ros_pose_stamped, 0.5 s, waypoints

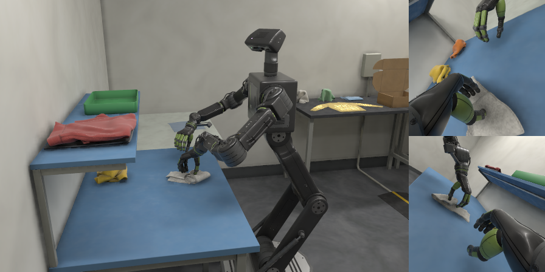R 433 -180 891, 21 44 -87, 36 80 49, 42, tips 15 18 125, 21 75 125, 4 76 125, -13 76 122, -28 78 110. L 410 33 857, 4 -4 -100, -76 65 -6, 40, tips 15 -19 125, 21 -74 126, 4 -74 125, -12 -75 122, -28 -77 109. Base. Camera 446 1651 1574, -6 -95 -31, -100 7 -1
right_pose: {position: {x: 0.4332, y: -0.1802, z: 0.8914}, orientation: {x: 0.204, y: 0.946, z: 0.244, w: 0.058}}
right_gripper: {position: 0.0423}
right_thumb: {thumb_x: 0.0151, thumb_y: 0.0180, thumb_z: 0.1246}
right_index: {index_x: 0.0211, index_y: 0.0751, index_z: 0.1253}
right_middle: {middle_x: 0.0037, middle_y: 0.0755, middle_z: 0.1253}
right_ring: {ring_x: -0.0126, ring_y: 0.0758, ring_z: 0.1216}
right_little: {little_x: -0.0278, little_y: 0.0779, little_z: 0.1096}
left_pose: {position: {x: 0.4103, y: 0.0331, z: 0.8567}, orientation: {x: -0.419, y: 0.908, z: -0.027, w: 0.012}}
left_gripper: {position: 0.0403}
left_thumb: {thumb_x: 0.0148, thumb_y: -0.0189, thumb_z: 0.1245}
left_index: {index_x: 0.0211, index_y: -0.0739, index_z: 0.1257}
left_middle: {middle_x: 0.0036, middle_y: -0.0745, middle_z: 0.1253}
left_ring: {ring_x: -0.0122, ring_y: -0.0754, ring_z: 0.1221}
left_little: {little_x: -0.0280, little_y: -0.0772, little_z: 0.1093}
base: {forward: 0.0000, left: 0.0000, turn_left: 0.000}

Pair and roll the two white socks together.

right_pose: {position: {x: 0.4249, y: -0.1795, z: 0.8914}, orientation: {x: 0.204, y: 0.946, z: 0.245, w: 0.058}}
right_gripper: {position: 0.0421}
right_thumb: {thumb_x: 0.0150, thumb_y: 0.0183, thumb_z: 0.1245}
right_index: {index_x: 0.0212, index_y: 0.0750, index_z: 0.1253}
right_ring: {ring_x: -0.0126, ring_y: 0.0763, ring_z: 0.1216}
right_little: {little_x: -0.0278, little_y: 0.0777, little_z: 0.1096}
left_pose: {position: {x: 0.4015, y: 0.0332, z: 0.8558}, orientation: {x: -0.419, y: 0.908, z: -0.027, w: 0.012}}
left_gripper: {position: 0.0400}
left_thumb: {thumb_x: 0.0150, thumb_y: -0.0198, thumb_z: 0.1245}
left_index: {index_x: 0.0210, index_y: -0.0740, index_z: 0.1257}
left_middle: {middle_x: 0.0036, middle_y: -0.0745, middle_z: 0.1252}
left_ring: {ring_x: -0.0122, ring_y: -0.0755, ring_z: 0.1220}
left_little: {little_x: -0.0279, little_y: -0.0774, little_z: 0.1093}
base: {forward: 0.0056, left: 0.0000, turn_left: 0.000}
